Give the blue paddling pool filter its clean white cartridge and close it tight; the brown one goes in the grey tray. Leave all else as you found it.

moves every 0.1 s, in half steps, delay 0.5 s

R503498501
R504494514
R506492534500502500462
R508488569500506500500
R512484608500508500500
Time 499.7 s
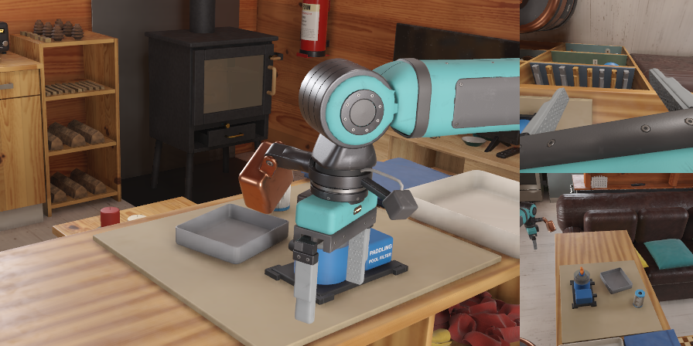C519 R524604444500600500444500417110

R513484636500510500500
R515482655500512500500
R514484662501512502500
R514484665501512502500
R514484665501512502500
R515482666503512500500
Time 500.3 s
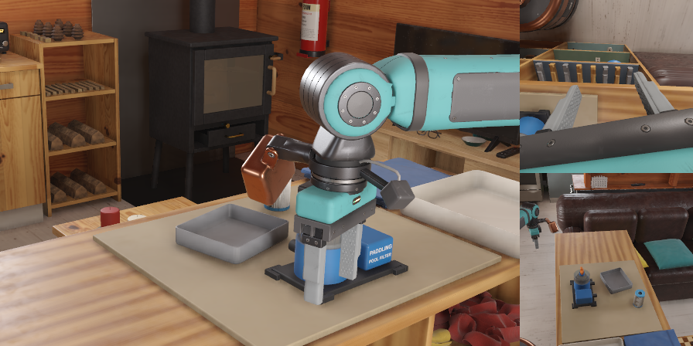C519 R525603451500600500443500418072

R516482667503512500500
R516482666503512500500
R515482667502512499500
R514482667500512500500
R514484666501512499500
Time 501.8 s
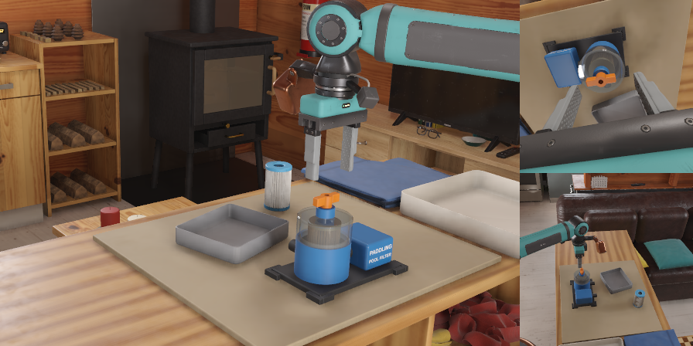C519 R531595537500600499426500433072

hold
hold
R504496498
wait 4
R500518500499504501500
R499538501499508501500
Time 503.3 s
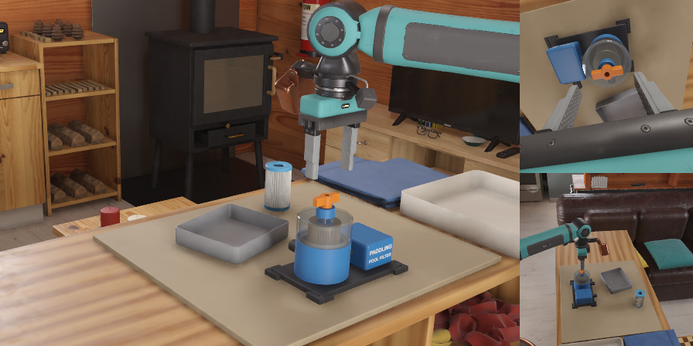C519 R531598540500600500425500434072

R503508500
hold
hold
R503498500500500500468
hold
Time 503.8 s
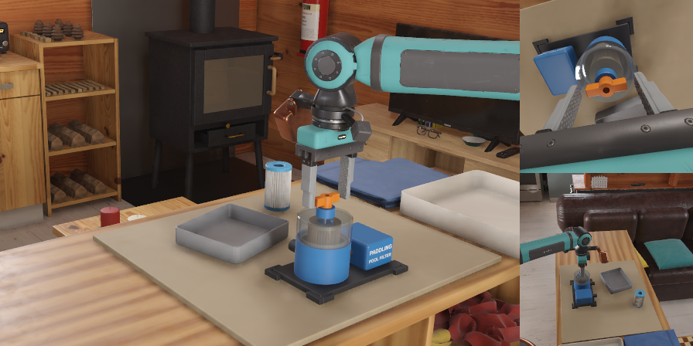C519 R531609540500600500424500436072

hold
hold
hold
hold
hold
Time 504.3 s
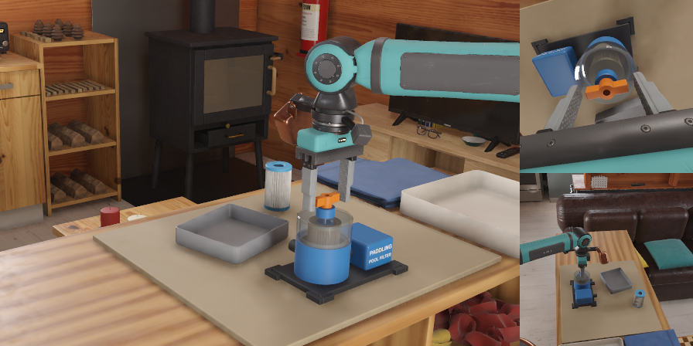C519 R531610540500600500424500435059

hold
R501498498500458500500
R501498498500414500500
R501498499500376500500
R501498499500360500500
R502498499500366500500
R502498499501380502521
R502498500500416502500
R502498500500450500500
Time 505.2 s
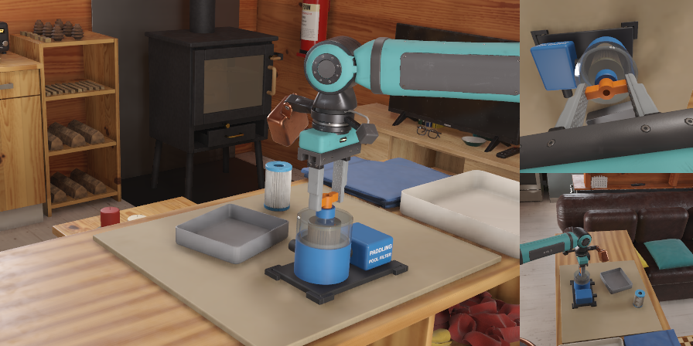C519 R531610540500600500440500420051

hold
R498498500
R482498499
R461496501
R447498513
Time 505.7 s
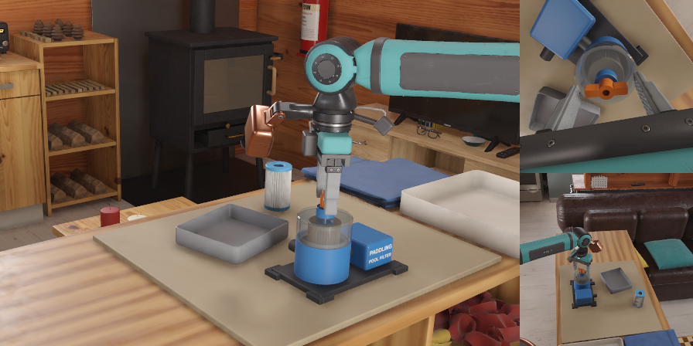C519 R531610540500600500512500401072

R446498529
R463498544
R485498550
R499496538
R504498523
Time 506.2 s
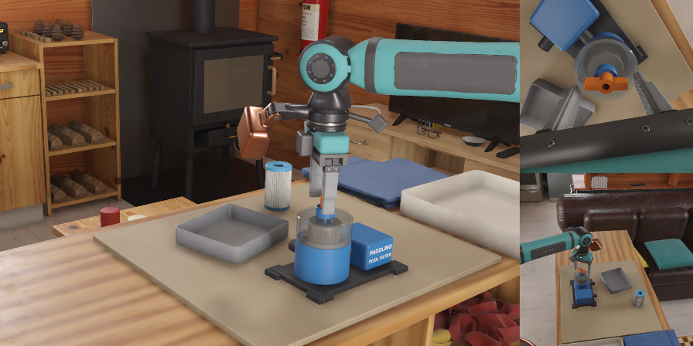C519 R528610540500600500518500402072

hold
hold
hold
hold
R526496482502516502500
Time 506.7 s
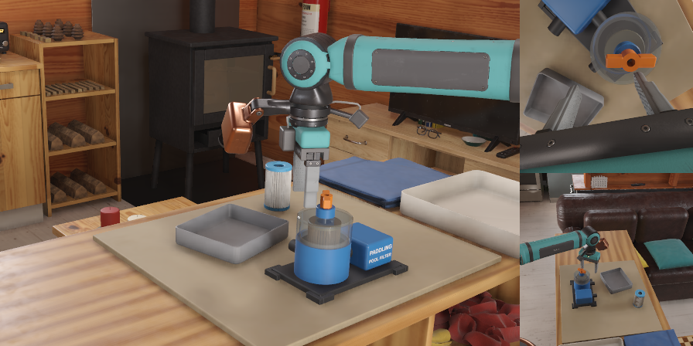C519 R522610547500600499518499402072

R550496469502532502500
R582496470502546500500
R602496487500552500500
R599498520500554500500
R580498545498556500500
R541498563500556500500
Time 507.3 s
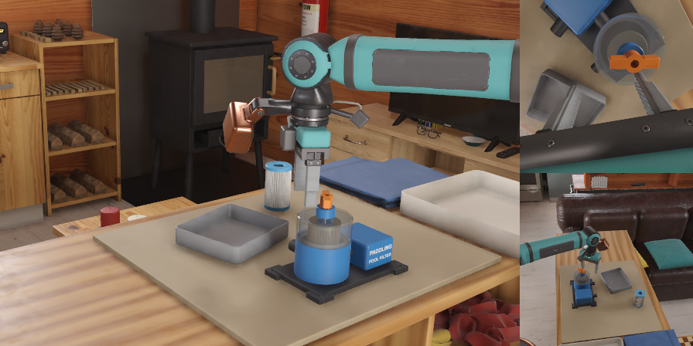C519 R523611548500600500515500401072

R502498566500556498500
R465498551500554498500
R441498526500554500500
R440498489502554499500
R453496456502554499500
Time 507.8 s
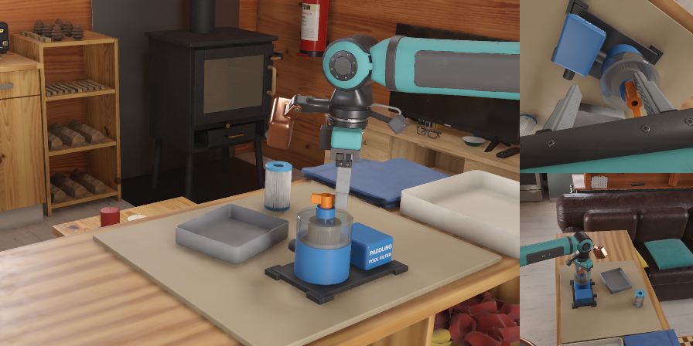C519 R539610548499600500481500402072

R485496424502554499500
R520496409501556502500
R557496412501556502500
R583496431500556503500
R592496467499554501500
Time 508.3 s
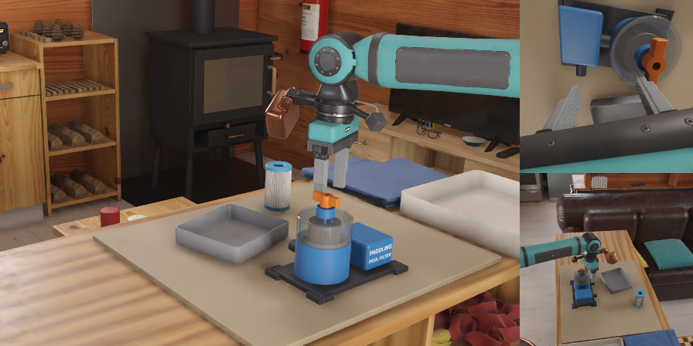C519 R533610555500600500448500414072

R583498504497554500500
R555498540498554499500
R523498562498554499500
R487498561501554498500
R457498546501554498500
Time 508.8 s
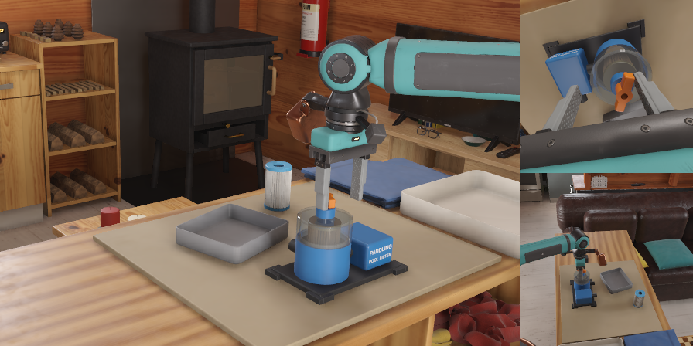C519 R539610540500600501422500438072

R438498511501556498500
R433498472500556500500
R447496431502556500500
R469496403502556500500
R503496394500554500500
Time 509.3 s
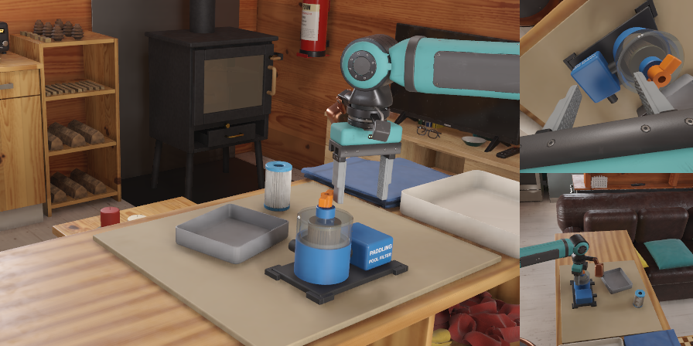C519 R545610547500600500405499469072

R533496404500554502500
R557498437498554502500
R569496477498554502500
R564498518498554500500
R546498549500556500500
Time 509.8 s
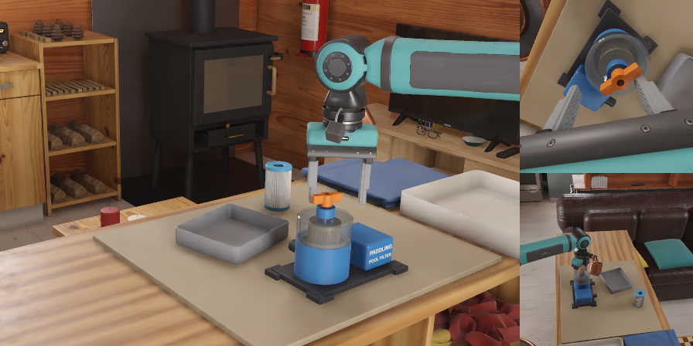C519 R535610540500600501400500505072

R511498562499556498500
R475498560499556498500
R439496534499554498500
R416498502500554500500
R412496463500554500500
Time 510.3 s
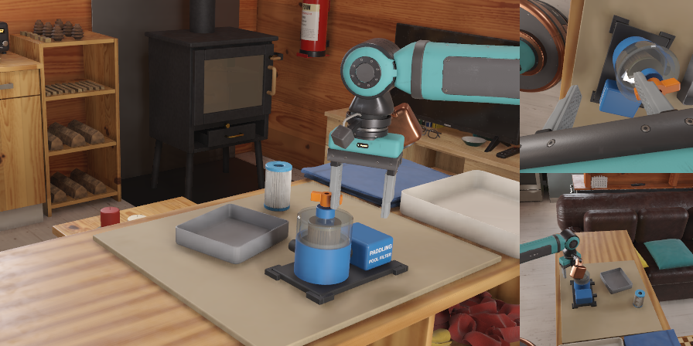C519 R545610532499600500408499539072

R422498432501556502500
R450498414500556500500
R485498410500554500500
R526496430500554500500
R554496458499554502500
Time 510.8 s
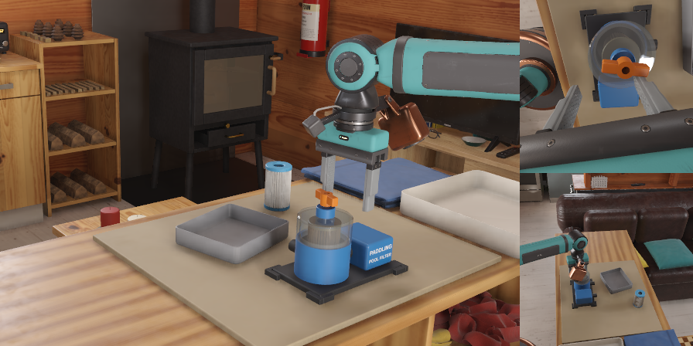C519 R538609540500600500427500568071

R568496496499554502500
R565496531499552502500
R545498563498540499500
R515498582
R471498581
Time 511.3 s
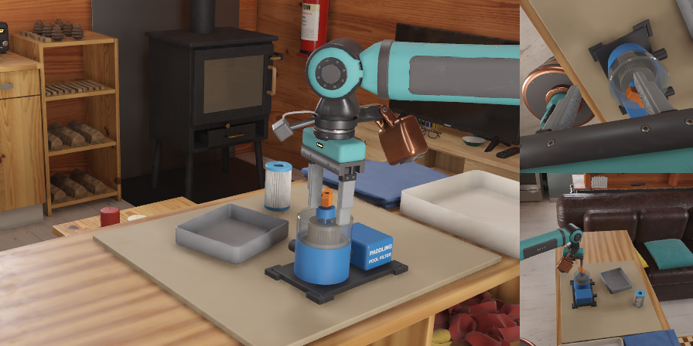C519 R532609526500600501456500590072

R435498569
R435498545
R455498524502500500500
R480498509
R496496501
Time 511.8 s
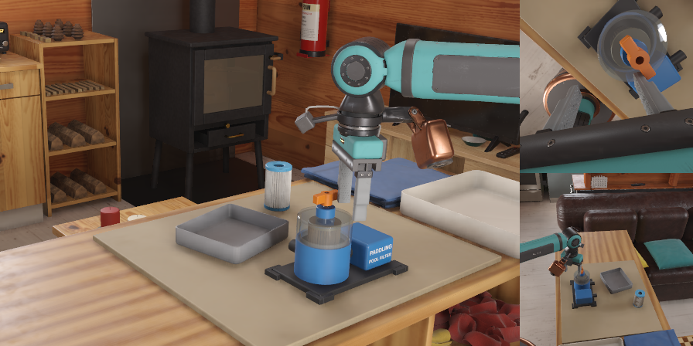C519 R540609533500600499481500598071

hold
hold
R502498500500486500500
R502498498500474500468
R502498498500474500500
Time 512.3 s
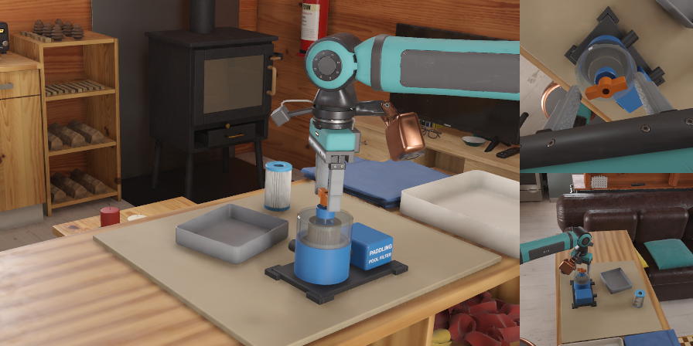C519 R531609540500600500482500598072

hold
hold
R502498501500494500500
R502498501500488500500
R502498501500474500500
R502498501500442500500
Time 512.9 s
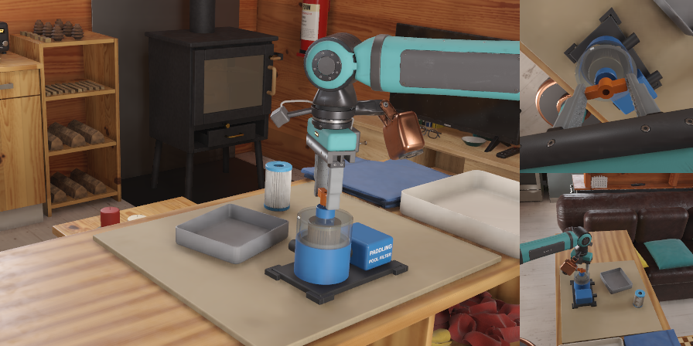C519 R531609540500600500474500596051

R502498501500410500500
R502498501500384500500
R502498501500370500500
R503498500502366501500
R503498500501364502500
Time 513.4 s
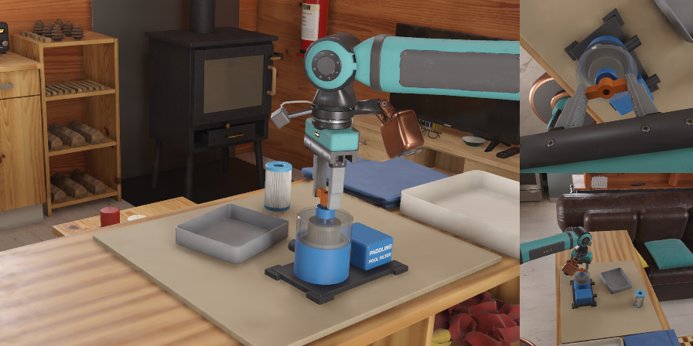C519 R531609540500600500466500594051

R502498499500364500500
R502498499500362500500
R502498500500362500500
R502498500500362500500
R502498500500362500500
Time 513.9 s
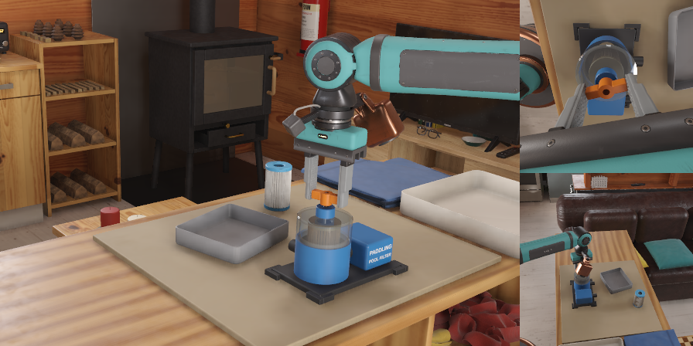C519 R531609540500600500415500552051

R502498501500364500500
R502498501500374500500
R503498500500390500500
R503494500498424501500
R503490501498456501500
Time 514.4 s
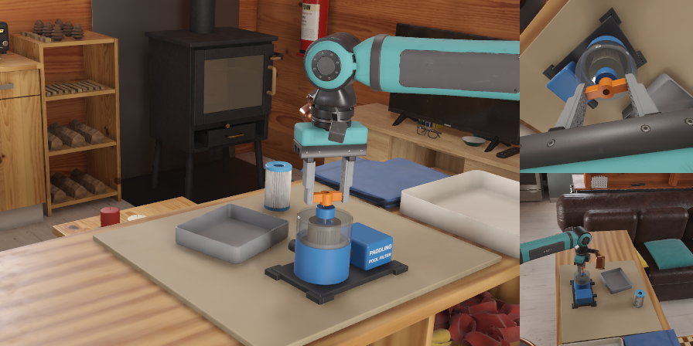C519 R531609540500600500406500467051

hold
R502492499
hold
hold
R497476499
